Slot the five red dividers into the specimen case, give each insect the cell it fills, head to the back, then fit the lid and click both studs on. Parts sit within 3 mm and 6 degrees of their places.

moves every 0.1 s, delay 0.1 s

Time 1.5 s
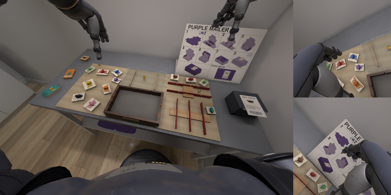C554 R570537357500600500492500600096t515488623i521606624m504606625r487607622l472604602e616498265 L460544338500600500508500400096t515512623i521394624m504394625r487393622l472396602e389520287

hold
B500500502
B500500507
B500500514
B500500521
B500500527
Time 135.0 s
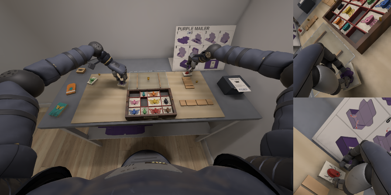C554 R576616399500600500482500598014t515526624i515567625m506543574r490541566l478539560e611545304 L459613365500600500402500517001t515466624i516444625m506456569r491460561l479461555e401558303

L544484488500495500500e508488506
L552489485500495500500m500500497r499499497l500499498e511492506
L556493484500494500500e516492509
L557494484500494500500m500500497l500499498e520491511
L557496483500494499500e524493512
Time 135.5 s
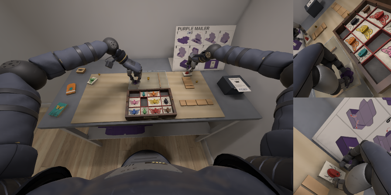C554 R576616399500600500482500598014t515526624i515567625m506543574r490541566l478539560e611545304 L485606358499600500400499508001t515466624i516444625m506456565r490459558l479459552e406551307

L557497484500494499500t502489497m500499498r500499499l500499499e527493511
L556501484500494500500e531494511
L555503484501494500500e533494510
L549504486501495499500r500498499e531495508
L540506488500496499500e528497506
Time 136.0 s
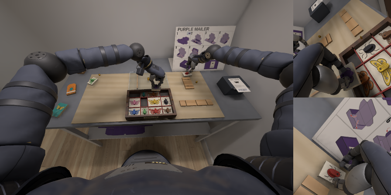C554 R576617399500600500482500598014t515526624i515567625m506543574r490541566l478539560e611546304 L516607350499600500400499497002t515466624i516444625m506455563r490458556l478458551e422548313

L526508492500497499500e521498504
L514509496e512501502
L506505499e505504501
hold
L500501499
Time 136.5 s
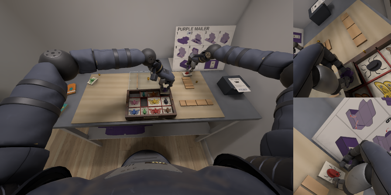C554 R576617399500600500482500598014t515526624i515567625m506543574r490541566l478539560e611546304 L527610347500600500400500494002t515466624i516444625m506455563r490457556l478458551e432548315

hold
hold
hold
L499500500
L498500500
hold
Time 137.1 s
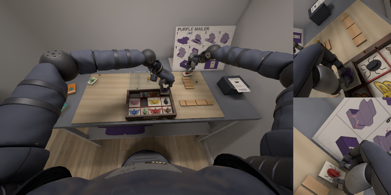C554 R576617399500600500482500598014t515526624i515567625m506543574r490541566l478539560e611546304 L527611347500600500400500494002t515466624i516444625m506455563r490457556l478458551e432549315

hold
hold
L500501500500498500500
L501503500501495499500
L501504500501495498500
L500504500
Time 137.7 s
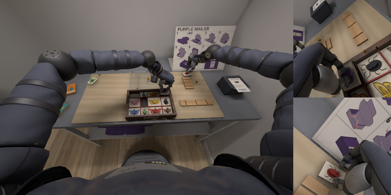C554 R576617399500600500482500598014t515526624i515567625m506543574r490541566l478539560e611546304 L527612347501600501401501489002t515466624i516444625m506455563r490457556l478458551e431548315

L500505501
L501505502
L502505502
L501505501
L500505500
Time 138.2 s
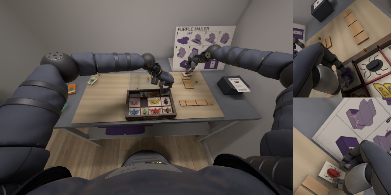C554 R576617399500600500482500598014t515526624i515567625m506543574r490541566l478539560e611546304 L527614348502600501401502488002t515466624i516444625m506455563r490457556l478458551e431550315

L499505499
L500506499
L500506499
L500505500
L499505500
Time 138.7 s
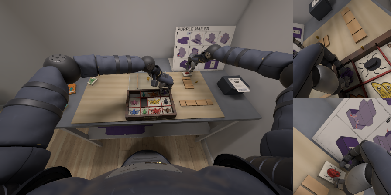C554 R576617399500600500482500598014t515526624i515567625m506543574r490541566l478539560e611546304 L527617348502600501401502488002t515466624i516444625m506455563r490457556l478458551e432552315

L500505500
L500505500
L500504500
hold
hold
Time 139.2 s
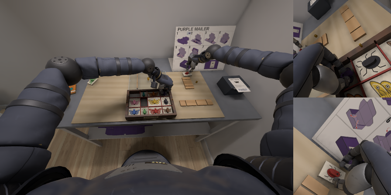C554 R576617399500600500482500598014t515526624i515567625m506543574r490541566l478539560e611546304 L527620348502600501401502488002t515466624i516443625m506455563r490457556l478458551e432554315

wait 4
L500500499
hold
hold
R500508500t500503500i500497500 L500499500t501491497i501509497
R500515500t500505500i500495500 Lt500497499i500503499
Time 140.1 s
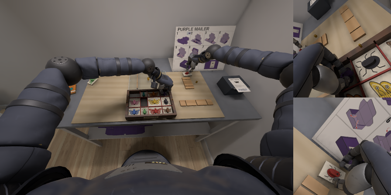C554 R576617399500600500482500598014t515526624i515567625m506543574r490541566l478539560e611546304 L527620348502600501401502488002t515466624i516443625m506455563r490457556l478458551e432554315

R500512500 L500498500t500501500i500499500
Rt500504500i500495500 L500498500t500502500i500498500
Rt499504500i500495500 L500496500t500503500i500497500
Rt499504500i500495500 L500493500t500504500i499496500
Rt500504500i501495500 L498487500t500503500i499495500m500500502r500501501l500501501
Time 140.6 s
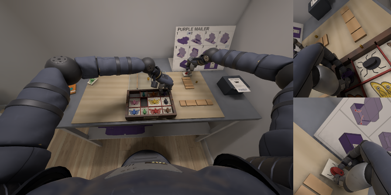C554 R576621399500600500482500598003t515533624i516560626m506543574r490541566l478539560e610548305 L527618348502600501401502488006t515469624i516440625m507455563r490457556l478458551e432553315

Rt500501500i500498500e500501500 L493482501500499500500m500499504r500501502e493485499
Rt501505498i501495498r500500499l500500499 L479484505501495501500m500500505r500502506l501502505
Rt501510497i501491497m500500497r500500497l501500498 L462489509501491501500i500499500m500502507r500501504l501501504
R499497500t501512496i502489496l501501497 L450493512501488500500l501502503
R499492500m500500497r500500497 L443495513501486500500m500501504r500502503l501501503e456485485
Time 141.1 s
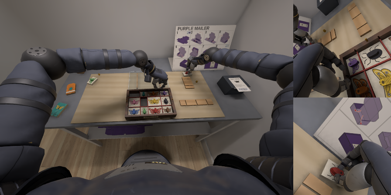C554 R576620399500600500482500598001t515535624i516557626m506544572r490541564l479539558e610547305 L515610350501600502402502479010t514471624i515436625m507456570r490459561l479460555e423545313

R500484500i502489496m500500497r500500497l501500497 L441496514502486501500r500502503
R499478498m500500497r500500497l500500498 L442498513502486501500m500500502r500501503l500500502
R491475492500496500500m500500497r500500497l500500498 L442500513501486502500e463492479
R481475485500491500500m500500497r500500497l500500498 L442499514501486502500r500499501l500500501e466492478
R469482475500484500500 L442499514502486502500r500499501e469495478
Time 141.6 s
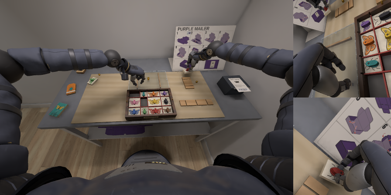C554 R573611396500600500478500598000t515535624i516557625m506544568r490541560l479540554e612544303 L483610358499600506412501453010t514471624i515435625m507457574r490461565l479462558e401540303

R460490467500479500500m500500497r500501497l500501498 L442500514502486501500r500499501l500499501e471496477
R456495464500477500500 L442501514501486501500
R455496464500477500500t502511497m500500497 L442502514501486502500
R455497464499477500500m500501498r499501499l500501499e500499500 L442502515501486502500
R455499464499477500500e498498502 L441503515501486502500
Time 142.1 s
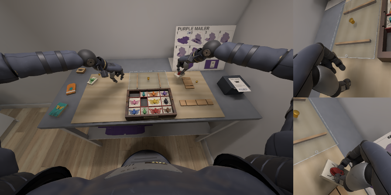C554 R552606378501600501442500582001t515535624i516557625m506544564r490541557l478541552e616542299 L451610365495600507427501432010t514471624i515435625m507457574r490460566l479461560e385539290

R455500464500477501500e495498505 L441504514501486502500
R455501464500477501500 L442504514501486502500
R455501464499477500500 L443504514501486503500e491502489
R455502464499477500500 L444506514501486503500e493502491
R456503464499477500500 L450507513501487502500e495502493
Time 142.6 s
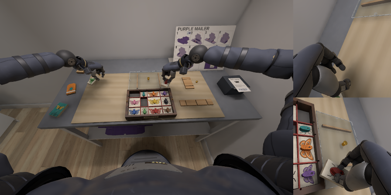C554 R527606358501600501413500549001t515535624i516557625m506545563r490542556l478541551e613541302 L419612373489599507448500415010t514471624i515435625m507457574r490460566l479461560e377541281

R456504464499477500500 L459508510501490501500
R456505464500477501500 L471507507501493501500
R456506465500478501500 L482507505500496501500
R462506469499481500500e474504518 L492504503500498501500
R469507474499484500500e477505515 L498501501
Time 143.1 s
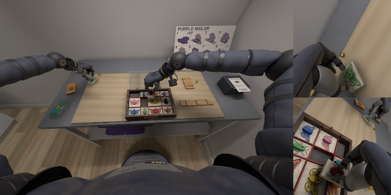C554 R503609338500600500400500509001t515535624i516557625m506545563r490542556l478541551e602544311 L401616376487599506461500408010t514471624i515435625m507457574r490460566l479461560e376543280

R479508482500489501500e483504510
R487509489500493501500e490504506
R494505495e495505503
hold
R501500500500500500500
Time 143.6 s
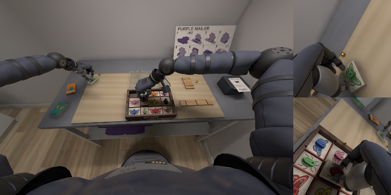C554 R495612331500600500400500493001t515535624i516557625m506545563r490542556l478541551e593546316 L401616377486599506461500408010t514471624i515435625m507457574r490460566l479461560e376543280

hold
Lt501503500i500497500
R501502500500502502500
R501504501499503503500
R501505501
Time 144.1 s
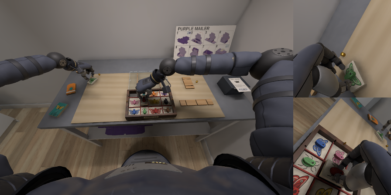C554 R495613331498600500400498495001t515535624i516557625m506545563r490542556l478541551e594546316 L401616377486599506461500408014t515474624i515433625m507457574r490460566l479461560e376543280

R501505500
R500506500
R499506500
R500505500
R500505500
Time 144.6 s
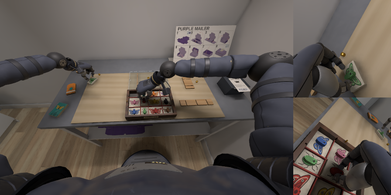C554 R495616332498600499400498496001t515535624i516557625m506545563r490542556l478541551e595549316 L401616377486599506461500408014t515474624i515433625m507457574r490460566l479461560e376543280

R500506500
R500506499
R500505499
R500505500
hold
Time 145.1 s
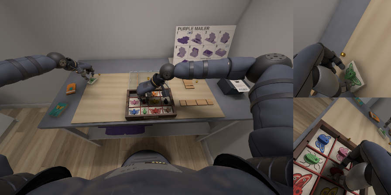C554 R495619331498600499400498496001t515535624i516557625m506545563r490542556l478541551e594550316 L401616377486599506461500408014t515474624i515433625m507457574r490460566l479461560e376543280

R501501500
hold
hold
R500500500t502510497i501491497r500501499 L500509500t500498500i500502500
Rt501504499i501496499 L500516500t500496500i500505500
R500499500t500499500i500501500r500499500 L500512500
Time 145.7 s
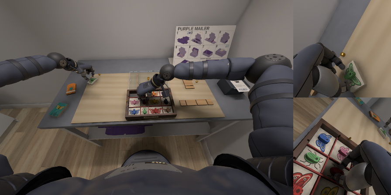C554 R495619332498600499400498496001t515535624i516557625m506545563r490542556l478541551e594551316 L401617377486599506461500408014t515474624i515433625m507457574r490460566l479461560e376544280

R500498500t500498500i500502500r500499500 Lt500496500i500505500
R500496500t500497500i500503500 L500500499i500505500
R500493500t500496500i499504500 Lt499497500i500505500
R503488502500502500500t500494500i499507500m500498503r500499502l500500502 Lt500497500i501506500
R507483506500505500500i499506500m500498505r500499506l500499503e509487495 Lt500497500i501506500
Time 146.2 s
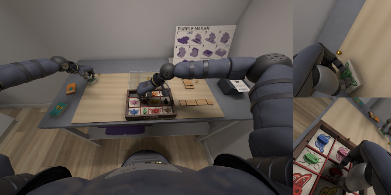C554 R495618332498600499400498496007t515531624i516561626m506545563r490542556l478541551e594550316 L401621376486599506461500408005t515468624i516441626m507457574r490460566l479461560e376545280

R518483515500514500500m500499508r500499505l501498506e516482490 Lt500501500i500502499
R530485525500522500500 L500499500t500496499i501505498l500500499
R539486533500529499500m500501504r500500502l500500503 L500497500t501490497i502509496m500500497r500500497l500500497
R543486538500533499500m500500502r500500502l500500502 L501492500t501488496i502510496l501500497
R545487540500534499500m500500502r500500502 L500484500m500500497r500500497
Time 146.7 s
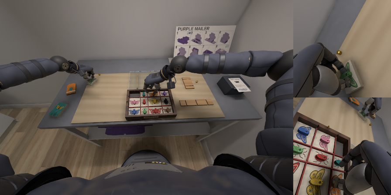C554 R507609342498600500404498528013t515527624i515567626m506543571r490540562l478539557e604542309 L401620376486599506461500408002t515467624i516444625m507457573r490460565l478461558e376545280

R545488539500534499500m500500502r500500502 L502477499500498500500t501489497i501510497m500500497r500500497l501499498
R543490537500532499500r500500502l501500501e513492487 L513478494500490500500m500500497l500500498
R541491535500530499500r500500502e508492491 L524482490500482500500m500500497r500500497l500500498e502487501
R539492533500529499500e504494494 L533487487499477500500i502511496m500500497r500500497l500500498e503496505
R536493532500528499500e502496497 L539491485499472500500e507506512
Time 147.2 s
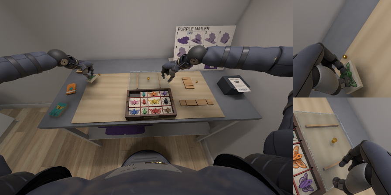C554 R531603363499600500438499578014t515526624i515567626m506543574r490540565l479539559e613538301 L407611374486599504474500403001t515466624i516444626m507456568r490460560l479460555e376540279

R535493532500527499500e499497500 L543493484500468500500m500500497r500499498l500499498e514507520
R534495530500526499500e497497502 L548494481501463500500e525501531
R531497527500524499500 L553495478500460500500e538495540
R524500521500518499500 L556496478499459501500m500499498r499499499l500499499e550493545
R516502514500511500500 L556498477499459501500e560493545
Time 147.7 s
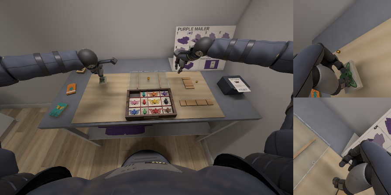C554 R550600380500600500483500599014t515526624i515567626m506543574r490540566l479539559e612536301 L431607364487599495536500407001t515466624i516444626m507456564r491459557l479459552e386541291

R508501507500506500500 L556499477499458500500e562496539
R502500501 L556500476499458500500t502490497r500499499e567493533
L556502475498459500500e570486525
L554503476498459500500e570487518
L548505479499463500500e560494511
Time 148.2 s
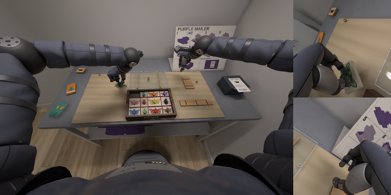C554 R554601384500600500494500600014t515526624i515567626m506543574r490540566l479539559e611536302 L462606352494599487591500458002t515466624i516444625m507455563r490458556l478458551e420536311

L540507483499470500500e547497505
L527508488499479499500e532501503
L515508493499488499500e517505502
L506506496499495499500
hold
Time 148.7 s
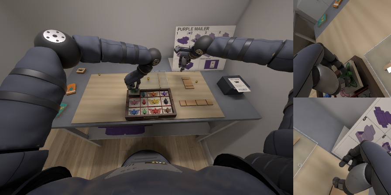C554 R554601384500600500494500600014t515526624i515567626m506543574r490540566l479539559e611536302 L480610344500599485600500506002t515466624i516444625m507455563r490457556l478458551e441536315

hold
L501500500
L501500500500500500500
R501500500
R500500500t500496501i500506501m500500505 L499500500
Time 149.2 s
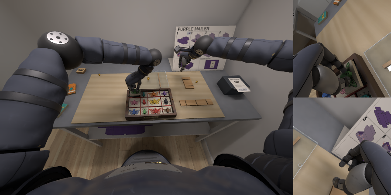C554 R554601384500600500494500600014t515526624i515567626m506543574r490540566l479539559e611536302 L481610344501599485600500507002t515466624i516444625m507455563r490457556l478458551e442536315

Rt500484502i500516501m499505522
Rt500473501i502528500m498527543
Rt500470498i506530498m498553543
Rt500477497i507518498m501550525
Ri506509498m502535506
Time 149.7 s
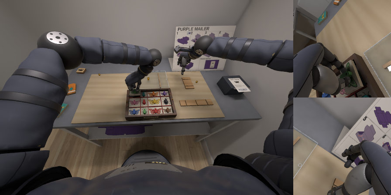C554 R554601384500600500494500600080t515496625i519600626m504582624r490540566l479539559e611537302 L481611344501599485600500507002t515466624i516444625m507455563r490457556l478458551e442536315

Ri503504499m502516500
hold
hold
Rt500512501i500493501m500492499 L500501500500499501500
Rt500517501i500488501m500488499 L499503499500497503500
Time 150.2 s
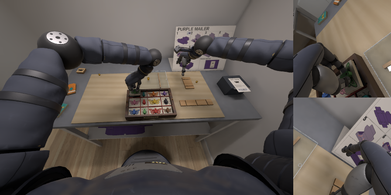C554 R554601384500600500494500600096t515489623i524606624m506606626r490540566l479539559e611537302 L481611344501599485600500507002t515466624i516444625m507455563r490457556l478458551e442536315

Rt500515501i500487501m500488500 L499505499499496504500
Rt500513500i500489500m500487501 L499505500
Rt500514500i500489500m500488500 L499505501
Rt500513500i500489500m500488500 L498504502
Rt500511500i500489500m500488500 L498504501
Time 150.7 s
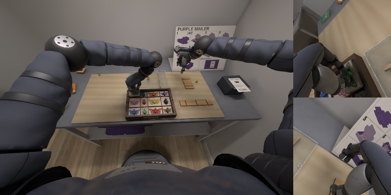C554 R554601384500600500494500600055t515514624i524585626m506584625r490540566l479539559e611537302 L480613344498599484599504511002t515466624i516444625m507455563r490457556l478458551e444538315

Rt500509500i500488500m500488500 L499505500
Rt500502500i500489500m500493500 L500506500
Rt500502500i500494500m500495500 L500506500
Rt500502499i500499499m500498499 L500505500
Rt500501500i500499500m500498500 L500505500t502489497i501510496
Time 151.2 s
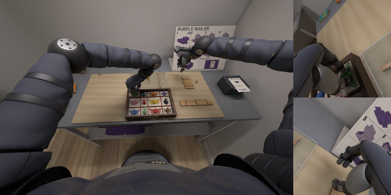C554 R554601384500600500494500600032t515523625i524570626m506571625r490540566l479539559e611537302 L480616344498599484599504511002t515466624i516444625m507455563r490457556l478458551e444540315

Rt500502500i500498500m500499500 L500505499
Rt500505499i500495499m500497499r500500498l500500499 L500506499
Rt500501500i500499500m500499500r500500501l500500501 L500506500
Rt500499500i500501500r500500501l500500501 L500505500e500508501
Rm500501501r500500501 L500503500
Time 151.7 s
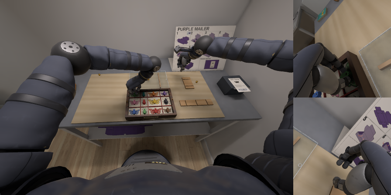C554 R554601384500600500494500600026t515527624i524567625m506568625r490540566l479539560e611537302 L480619344498599484599504511002t516466624i516444625m507455563r490457556l478458551e445542316

Ri500501500
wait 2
Lt501494498i501506498
Lt500499500i500501500
L500499500t500501500i500499500
L500498500t500502500i500498500
L500496500t500503500i499497500
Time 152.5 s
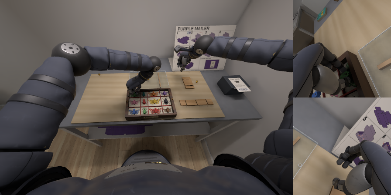C554 R554600384500600500494500600029t515525624i524568625m506569625r490540566l479539560e611536302 L480619344498599484599504511004t515468624i516442626m507455563r490457556l478458551e444543316

L500493500t500506500i499492500m500500502r500501501l500501501
L498487501500501500500i499492500r500503503l500500503
L493483504501503500500t500503500m500501507r500502506l500501504
L481484513501509500500i500497500m500501504l501503504
R498499500 L468488523502515500500m500502505r500500503l501502503
